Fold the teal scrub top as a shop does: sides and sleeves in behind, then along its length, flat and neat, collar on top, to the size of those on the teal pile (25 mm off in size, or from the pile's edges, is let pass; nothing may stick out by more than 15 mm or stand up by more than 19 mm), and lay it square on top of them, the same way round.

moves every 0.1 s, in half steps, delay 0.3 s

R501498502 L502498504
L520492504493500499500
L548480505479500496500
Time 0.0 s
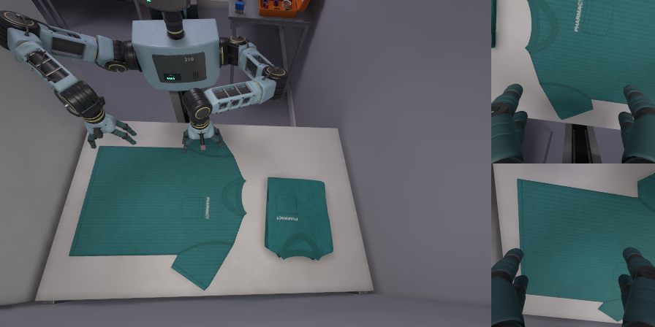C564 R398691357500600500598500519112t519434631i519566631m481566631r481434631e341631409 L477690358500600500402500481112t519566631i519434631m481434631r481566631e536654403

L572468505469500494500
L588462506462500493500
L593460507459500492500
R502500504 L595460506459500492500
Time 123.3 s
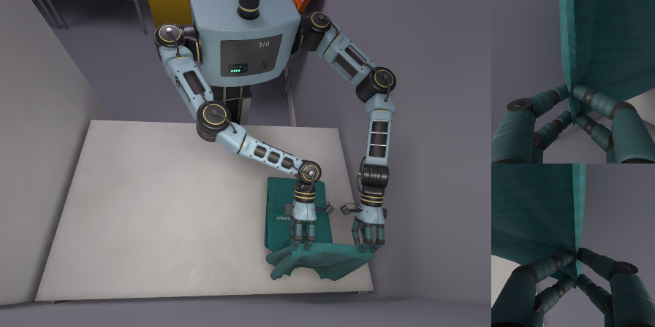C564 R558683274499553415500415447001t517493630i519511632m481510632r481494630e487640348 L609683274500554416500584554000t520506628i519490630m481493631r481510629e618638395

R495514537508502499500 L498514540508500499500
R497516537506502499500 L497516537509500500500
R498518534506500499500 L496518535
R497518532506500499500 L497520532506500499500
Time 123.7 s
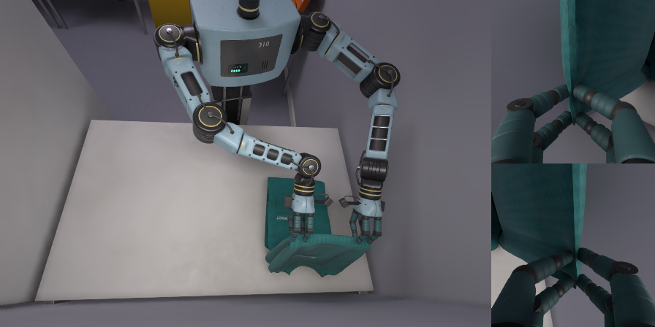C564 R558685281500559419500419441001t517493630i519511631m481510632r481494630e485641347 L609685280500558419500581558000t520506628i519490630m481493631r481510629e621638400

R496518530506500499500 L496520530
R497518528 L497518528504502500500
R497518523504500500500 L496516526
R496516521e501502502 L496514521504500500500
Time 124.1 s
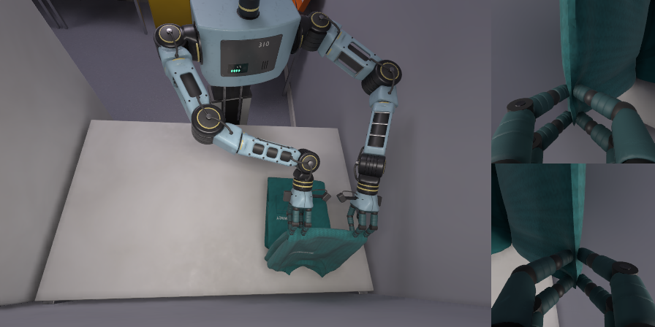C564 R558688286500561421500421439001t517493630i519511631m481510632r481494630e484642347 L609689285500561421500579561000t520506628i519490630m481493631r481510629e623638403

R497510517 L497510517
hold
hold
hold
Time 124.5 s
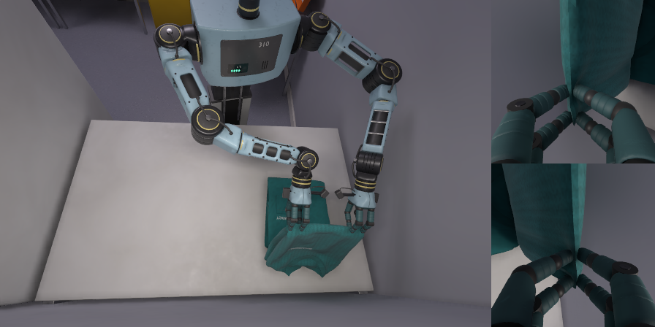C564 R558691289500563422500422437001t517493630i519511631m481510632r481494630e483643347 L609691289499563422500578563000t520506628i519490630m481493631r481510629e624638405

R496498502
hold
hold
hold
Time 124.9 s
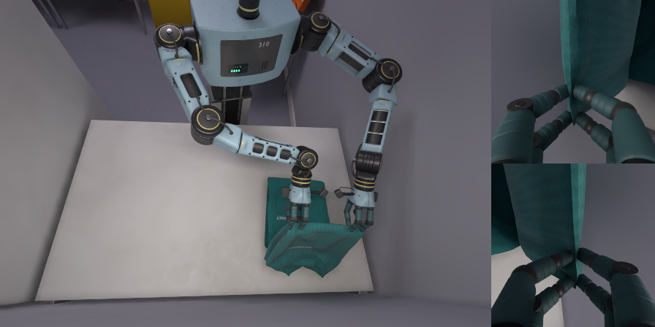C564 R558692289499563422500422437001t517493630i519511631m481510632r481494630e483643347 L609692289500563422500578563000t520506628i519490630m481493631r481510629e624639405

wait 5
R496506511502500499500 L496506511
R496514520 L496514520502500499500
R495522528504500498500 L495522528504500500500
R498526534506500499500 L496526535
R497530538 L497530538506500499500
R497534543506500499500 L496532541506500499500
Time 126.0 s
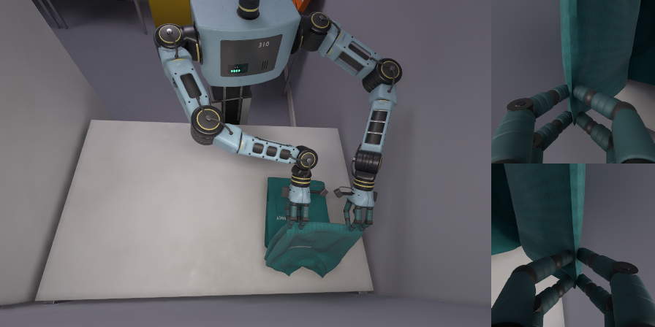C564 R557693291500563423500423437001t517493630i519511631m481510632r481494630e483644347 L609693290500563423500577563000t520506628i519490630m481493631r481510629e625639406

R496536545506502499500 L495536544508502499500
R494540546509502500500 L497538547509500500500
R495540548509500500500 L496542550509500500500
R496542550511500500500 L497544552509500500500
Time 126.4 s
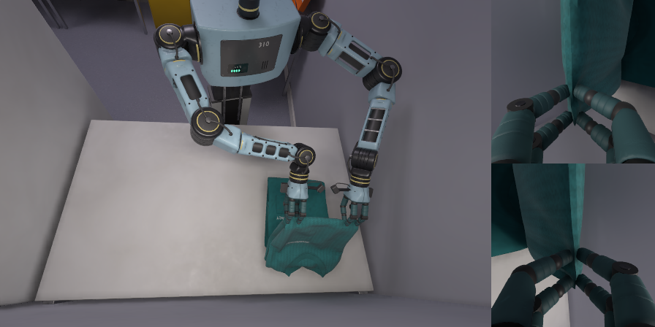C564 R558698297500566425500425434001t517493630i519511631m481510632r481494630e483647347 L609698296500566425500575566000t520506628i519490630m481493631r481510629e627640410

R495546553511500500500e503518507 L495544553509500500500
R496546554511500500500 L496546554509500500500
R496548554511500500500 L494548555511500500500
R497548556511500500500 L497548556511500500500
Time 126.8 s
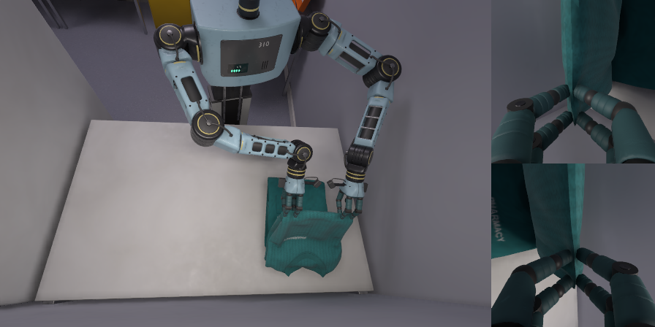C564 R557705304499569428500428431001t517493630i519511631m481510632r481494630e483650349 L609705304500569428500572569000t520506628i519490630m481493631r481510629e629642414

R497550556511500500500 L495548557511502500500
R497550556511500500500 L497548556511500500500
R497550556511500500500 L495550557511500500500
R497550556513500499500 L496550554513500499500
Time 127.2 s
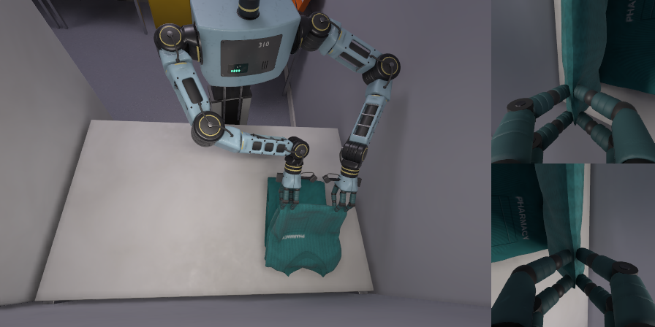C564 R557714313499573432500432427001t517493630i519510631m481510632r481494630e483654350 L608714313500573432500568573000t520506628i519490630m481493631r481510629e630643419

R496550554513500499500 L496550554513500501500
R496548554513500499500 L496550554513500501500
R495548553513500499500e507520516 L496548554513500499500
R497546552513500499500 L497546552513500499500
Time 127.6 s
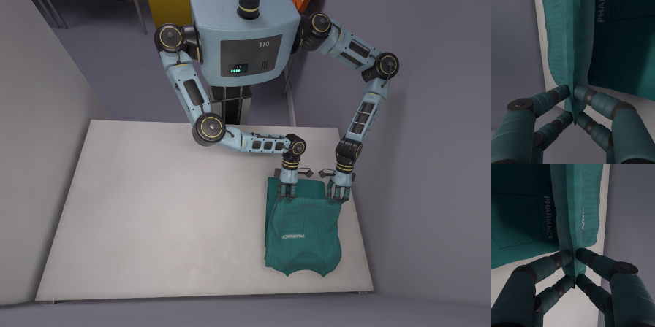C564 R557722322499577437500437423001t517493630i519510631m481510632r481494630e483659353 L608722322500577436500564577000t520507628i519490630m481493631r481510629e630645422

R496544550513500499500 L498544549513500499500
R497542547513500499500 L497542547513500501500
R496540545513500499500 L496540545513500501500
R496536541513500499500 L497538543511500500500
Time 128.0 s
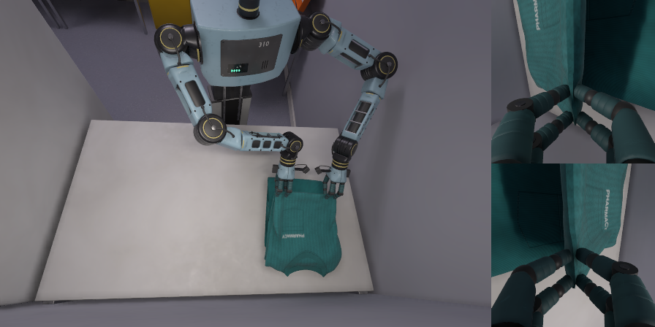C564 R557730331500581442500442419001t518493630i519510631m481510632r481494630e484662356 L608730330500581442500558581000t520507628i519490630m481493631r481510630e631646424

R497534538511500500500 L497534538511500500500
R498530536511500500500 L497530537511500500500
R498528534511500500500 L498528534511500500500
R498524529511500500500 L498524529511500500500
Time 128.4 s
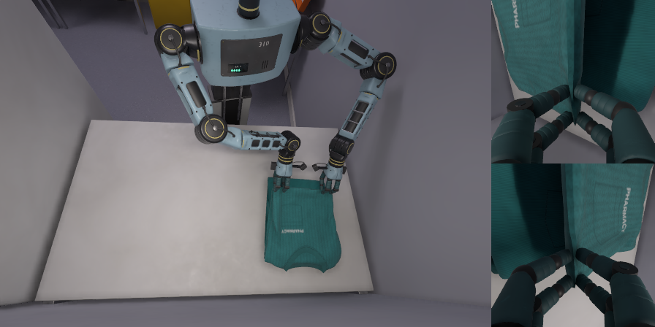C564 R557737338500585447499447415001t518493630i519510631m481510632r481494630e484666358 L608737337500585447500553585000t520507629i519490630m481493630r481510630e631647426

L498514521
hold
R498502505
hold
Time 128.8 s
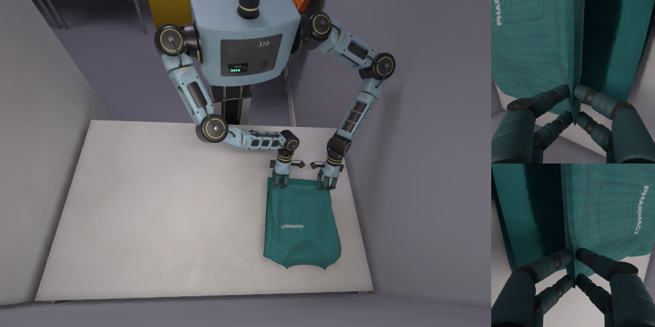C564 R557742343500588452500452412001t518493630i519510631m481510632r481494630e485668360 L608742342500588452500548588000t520507629i519490630m481494630r481510630e631648426

hold
hold
hold
hold
hold
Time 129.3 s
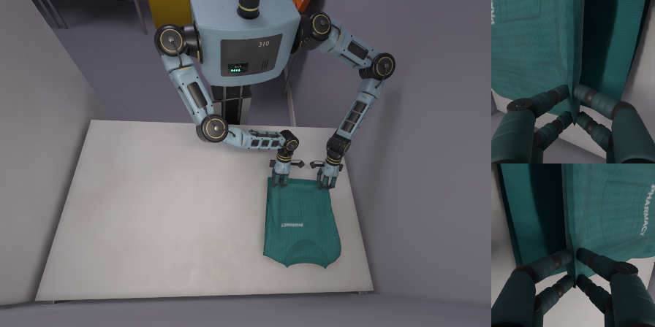C564 R557742344500588453500453412001t518493630i519510631m481510632r481494630e485668360 L608742343500588453500547588000t520507629i519490630m481494630r481510630e631648426

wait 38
R496502506503502501500 L498504505502502499500
R496506511506502499500 L496508511506502499500
R496510515509502500500 L496512515509502500500
R495514518511500500500 L495514518511500500500
R496516520513500499500 L495516518513500501500e497496484
R495518522515500500500 L496516520515500500500
R495518522517500499500 L496516521517500499500
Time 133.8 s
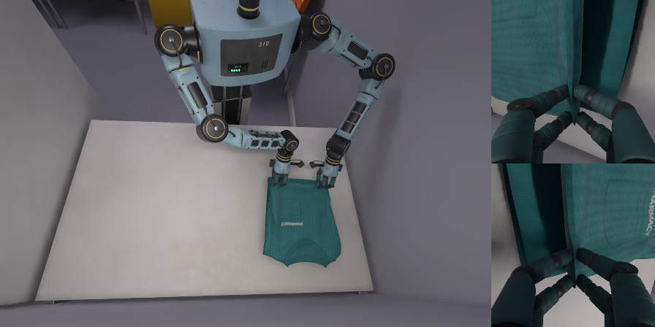C564 R556744345499590457499457410001t518493630i519510631m481510632r481494630e485669361 L608744345499590457501543590000t520507629i519490630m481494630r481510630e630648426

R496518521517500499500 L496516521517500499500
R496516521517502499500 L496516521517502499500
R496516521517502499500 L496516520517502499500
R497514519515500500500 L497514517515500500500
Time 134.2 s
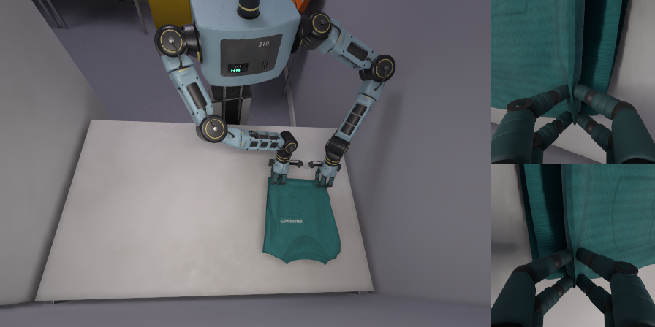C564 R556747349500593464499464407001t518492630i519510631m481510632r481493630e484670362 L607747348499593464501536593000t520507629i519490630m481494630r481511630e630648423

R496514515513500501500 L498514514513500501500
R496514511 L498512510
L497510508506500499500
R497510508504500500500
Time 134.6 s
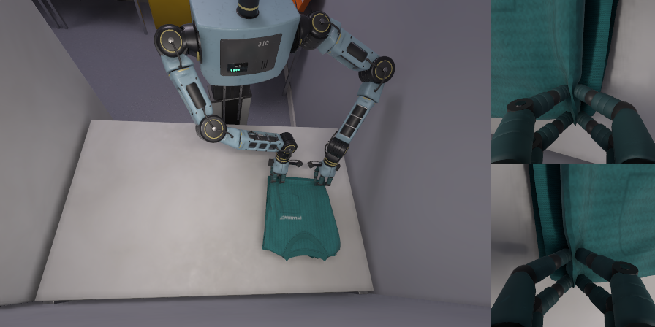C564 R556749351500596472498472404001t518492630i519509631m481510631r481493631e484671363 L607749350499596472502528596000t520507629i519490630m481494630r481511630e629648421

R497510508e502500499
Re504498498
hold
hold
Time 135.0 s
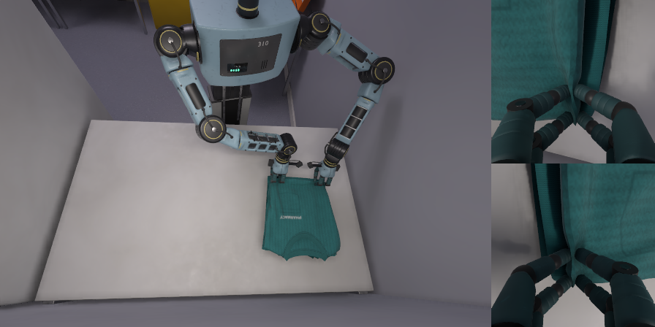C564 R556749352500596473498473404001t518492631i519509630m481509631r481493631e484671362 L607749351500596473502527596000t520507629i519491630m481494630r481511630e629648421

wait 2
R498504505t501524485i500465475m500463473r500533475 L501504506t499480488i500533477m500532476r500467477
R498500505t501506495i500485491m500484490r500513491 L501498506t499497497i500514492m500512492r500485492
R498498505t501484500i500512500m500512499r500486500 L500496504t499517502i500488500m500485500r500511500
R497496503t501477501i500523501m500522500r500476501 L498496505t499524502i500478501m500475501r500521501
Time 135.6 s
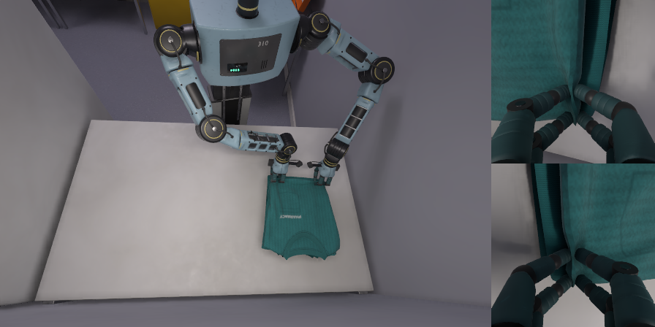C564 R556749352500596473498473404001t518492631i519509630m481509631r481493631e484670362 L607749351500596473502527596001t520507629i519490630m481494630r481511630e629648421

R495496504t500475500i500526501m500526500r500473500 L498494505t499525502i500473502m500472502r500524501
R495494504504500500500t500486500i500524500m500524500r500482500 L496494506504500500500t500514501i500478501m500476501r500518501
R496496506508500499500t500496500i500511500m500517499r500493500 L496494506506500499500t500504500i500491500m500490500r500507500
R497496508511500500500i500501500m500507500 L495496509511500500500i500499500m500499500r500501500
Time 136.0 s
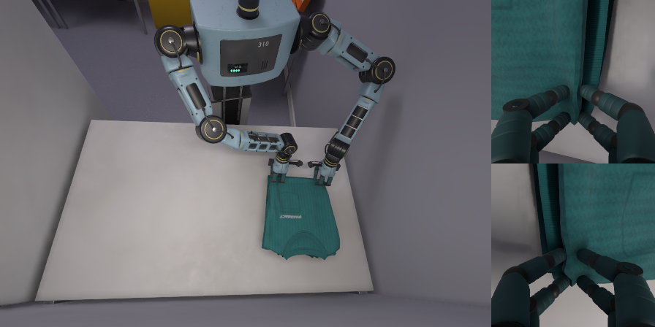C564 R556749353499597474498474403029t519476631i519521631m481520631r481479631e484671362 L607749352500597474502526597029t519524631i519480630m481480630r481522631e630648422

R497498512511500500500m500498500 L497498512511500500500
R497498517511500500500t500501500i500496500m500494501 L497498517513500499500i500502500m500503500
R498500521513500499500m500494501 L497498519513500499500r500499500
R496500521513500499500 L496498521513500499500i500501500
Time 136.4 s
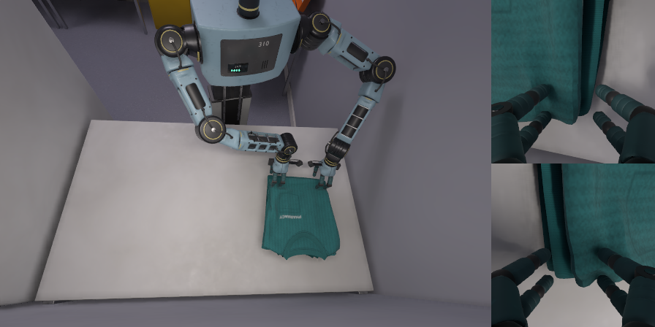C564 R556748353500598478498478402052t519467631i519535631m481539630r481467631e483671361 L607748353500598478502522598051t519533631i519466631m481466631r481533631e629647421

R497500523513500499500 L496498521513500501500
R497498523511500500500 L497498523512500501500
R496498526511500500500m500499500 L498500525511500500500
R496500526509500500500 L496500526508500499500
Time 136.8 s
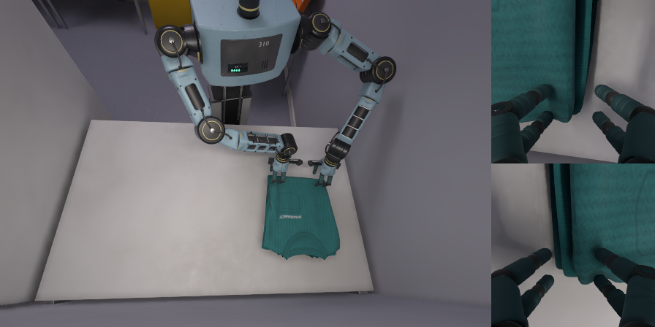C564 R556748356500599485498485401048t519468631i519532631m481533631r481468631e482671361 L607748356500599485502515599049t519532631i519467631m481468631r481532631e629647420

R496498526507500501500 L496498526508500499500
R496496526506500499500 L496496526506500499500
R497492523506500499500 L497492523506500499500
R496488521506500499500 L497488523506500499500i500501500
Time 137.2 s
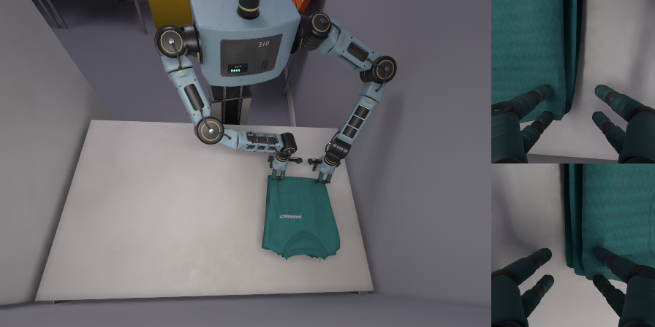C564 R555748360500600491498491400048t519468631i519532631m481533631r481468631e482672362 L607748359500600491502509600049t519532631i519467631m481468631r481532631e630646421

R497478517506500499500 L497478519506500499500
R497466512506500499500 L497466512506500499500
R498454505506500499500 L498454505506500499500
R498448501506500499500 L497448499506500499500
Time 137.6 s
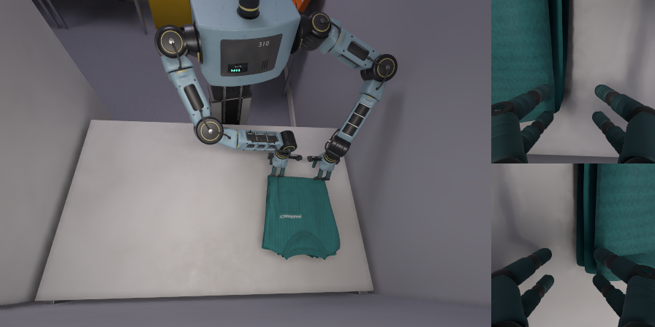C564 R555747364500600494498494400048t519468631i519532631m481532631r481468631e481672362 L607747363500600494502506600049t519532631i519468631m481468631r481532631e631645423

R497460499e500484485 L497460499
L497476499503500501500
hold
hold
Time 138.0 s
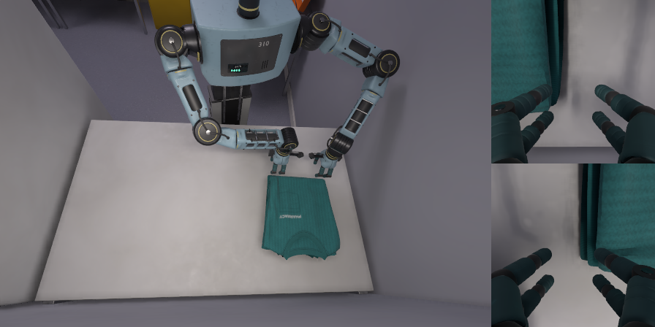C564 R555740365500600497498497400048t519468631i519532631m481532631r481468631e480671360 L607740364500600497502503600048t519532631i519468631m481468631r481532631e632642424

hold
hold
hold
R498500501
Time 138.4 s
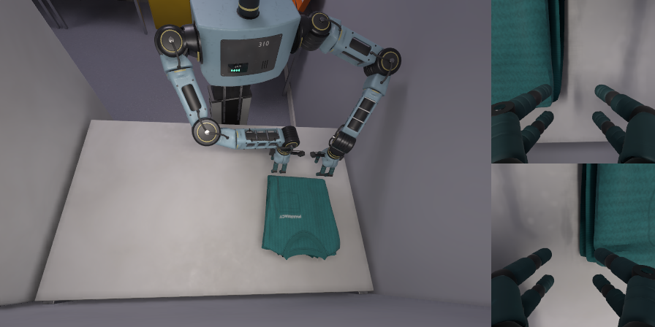C564 R555738365500600498498498400048t519468631i519532631m481532631r481468631e480670359 L607738364500600498502502600048t519532631i519468631m481468631r481532631e632642425

L499500498
hold
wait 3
R495498498498494501500t500488500i500512500m500512500r500488500 L496494500498496501500t500512500i500488500m500488500r500512500
R491496495496488502500t500476500i500524500m500524500r500476500 L492488497496492502500t500524500i500476500m500476500r500524500
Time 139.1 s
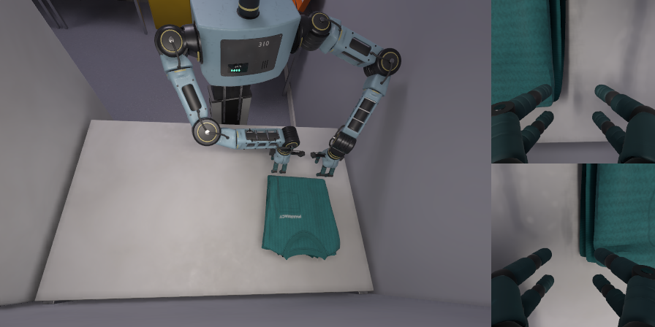C564 R555738365500600498498498400048t519468631i519532631m481532631r481468631e480670359 L607738363500600498502502600048t519532631i519468631m481468631r481532631e632642424

R490494491493482503500t500470501i500532501m500532500r500468500 L490484493497488503500t500531500i500467500m500468500r500532500
R488494492493478503500t500478500i500525500 L490484491495486504500m500474500
R487494490490476502500t500487499i500515499m500515499r500485499 L489482490495486504500t500513499r500515499
R485494491490474502500i500506499 L489482490495484504500m500494499
R485492491490472502500 L488480488494484507500
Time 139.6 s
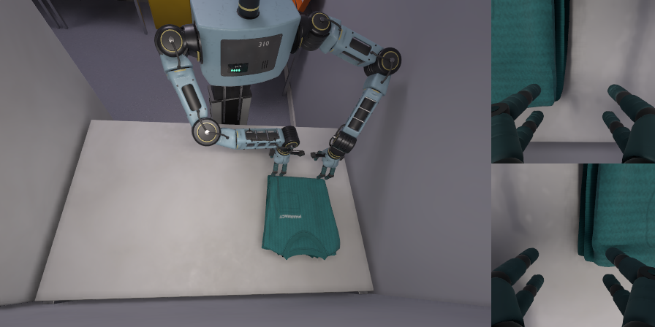C564 R555738364499600496505496400098t519442632i519556632m481556632r481444632e480669358 L606737363499600497497503600098t519558632i519444632m481444632r481556632e632642425

R484492489491470504500 L488478488494482507500
R484492489489470505500 L487476486494480507500
R484492488488468503500 L487476486494480505500
R482492488488466503500 L487476486494480505500
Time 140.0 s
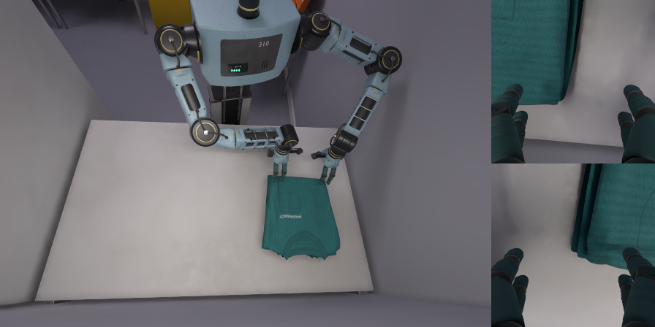C564 R553737362499600490520491402112t519434631i519566631m481566631r481434631e478668356 L604734360496600494488506599112t519566631i519434631m481434631r481566631e632641426

R481492487488466503500 L485474485493478508500
R481492487486464504500 L485474485493478508500
R481492487486464504500e489480481 L484474483493476508500
R481490487486462504500 L484472483493476508500e503488501
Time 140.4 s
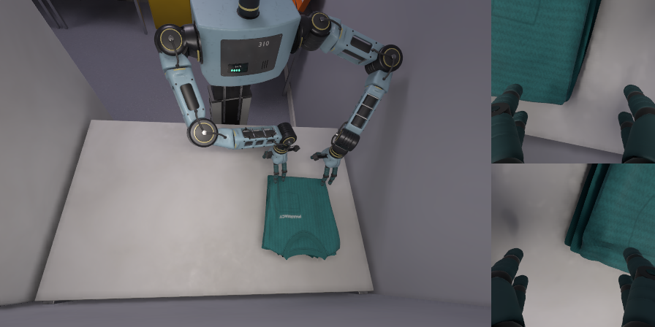C564 R550736360499599484538485409112t519434631i519566631m481566631r481434631e476666354 L603730358494599490477509597112t519566631i519434631m481434631r481566631e632640427

R480490485486462504500 L484472483491476509500e502488499
R478490486485460507500 L484470483491476509500e502492504
R478492486485460507500 L484472483491474509500e501494502
R477490484485460505500 L483470481491474509500e501496502
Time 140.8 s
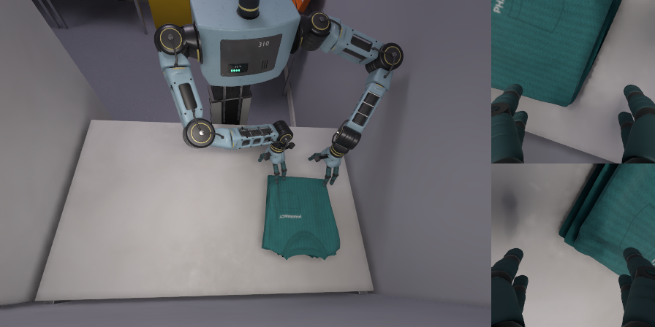C564 R548734357502597476556479420112t519434631i519566631m481566631r481434631e474663351 L600726355491598484464511593112t519566631i519434631m481434631r481566631e633639427

R477490484485458505500 L483470481491474509500
R477490484485458505500 L483470481491474509500
R477490484485458505500 L480470480491474510500
R477490484485458505500 L480468480491474510500
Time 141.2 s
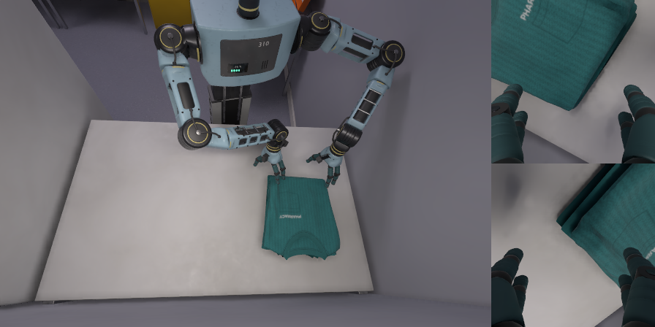C564 R545733354505595469573475437112t519434631i519566631m481566631r481434631e471659348 L598722351489597478450514586112t519566631i519434631m481434631r481566631e633638428

R477490482485456505500 L482468480491472510500
R477490482485456505500 L483468481491472509500
R475490483485456507500 L483468481491472509500
R476490485485456505500e476468485 L482468480491474509500
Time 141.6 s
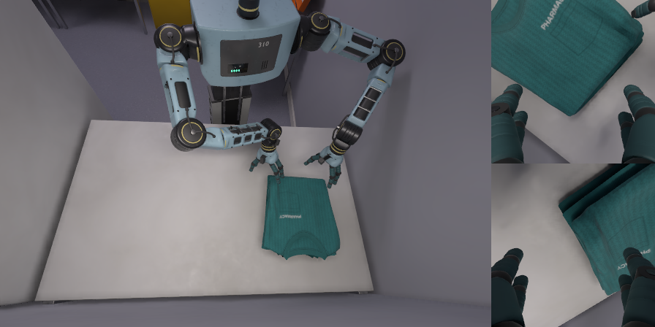C564 R541731351511592463587472458112t519434631i519566631m481566631r481434631e467655345 L596717348487595472437515576112t519566631i519434631m481434631r481566631e633637428

R476490485485456505500e476464485 L480470480491474509500
R477490482485458505500 L480470480491474509500
R477490482485458505500 L481468482491472509500
R477490482485458505500 L481468482491472509500
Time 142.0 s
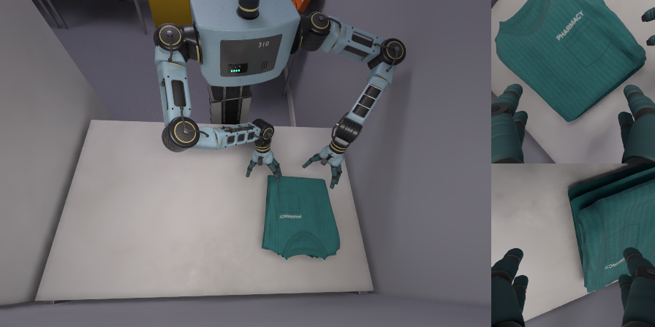C564 R538730348519589458595472484112t519434631i519566631m481566631r481434631e462651342 L593712344488593465425515565112t519566631i519434631m481434631r481566631e633637428

R477490484485458505500 L481470482491474509500
R477490484485458505500 L483470481491474509500
R477490484485458505500 L483470481491474509500
R477490484485460505500 L481470482493474510500
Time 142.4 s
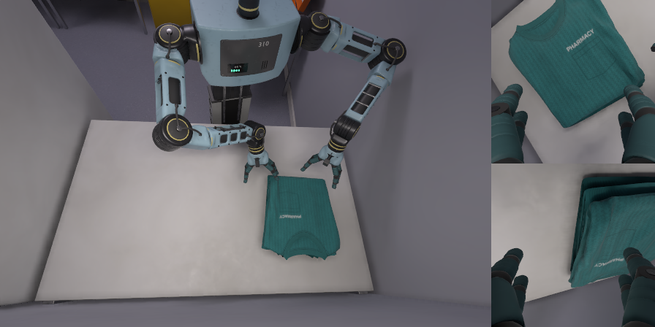C564 R535728344527586456596474509112t519434631i519566631m481566631r481434631e457646340 L590707341489590459416514552112t519566631i519434631m481434631r481566631e633637428

R479490483485460505500 L483472481493476508500
R479490483486460504500 L483472481493476508500
R479492483487462506500 L484472483491476509500
R478492486487464506500e459486501 L482472484491476509500
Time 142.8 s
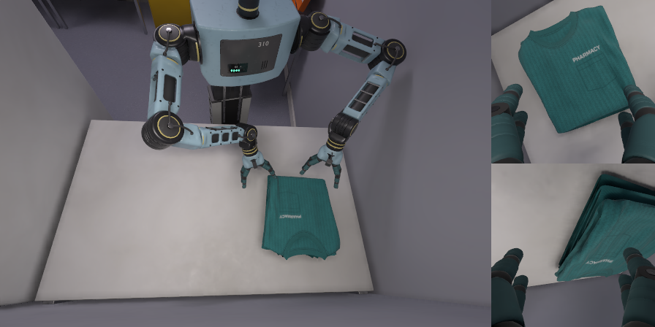C564 R532727342535583456592479534112t519434631i519566631m481566631r481434631e452641339 L588702337491588453408511538112t519566631i519434631m481434631r481566631e633637426

R481492487486464504500e451498504 L485474485493478508500
R481492487486464504500e444506507 L485474485493478508500
R481492487488466503500 L485476485493478508500
R483492486488468503500e459496507 L485476485492480506500
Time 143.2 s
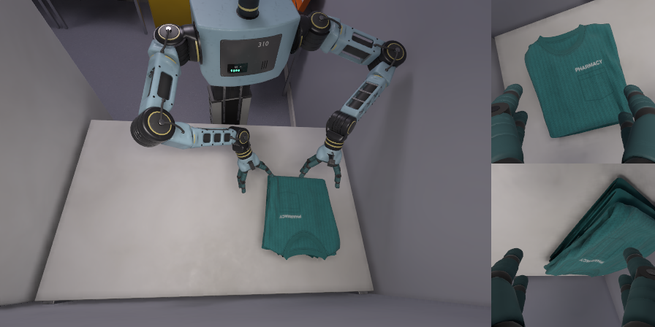C564 R529725339542581458583485554112t519434631i519566631m481566631r481434631e446638339 L586698334494585448404508525112t519566631i519434631m481434631r481566631e632637424

R483492486488470503500e458496508 L485478487494480505500
R484492488488470503500e464492507 L488478488494482505500
R484492489490472502500e465496509 L488480488494482505500
R486494489490474502500e467496508 L489480490494484505500
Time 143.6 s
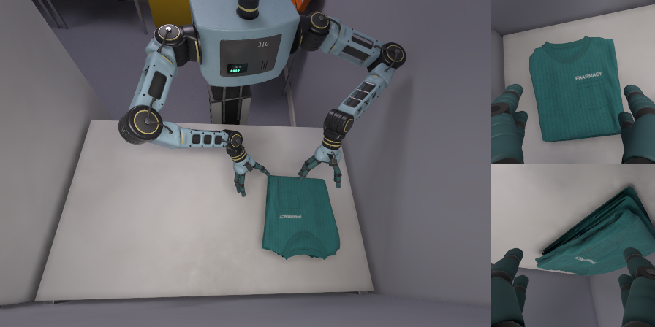C564 R526724336548579462571490570112t519434631i519566631m481566631r481434631e438638340 L584694331497583444401505513112t519566631i519434631m481434631r481566631e632637422

R486494489490476502500e473496508 L489482490495484504500
R487494490492478501500e475494507 L490484491495486504500
R490494491493480503500e481496506 L490484491495488504500
R491496495495486502500e486496504 L494490496497492503500
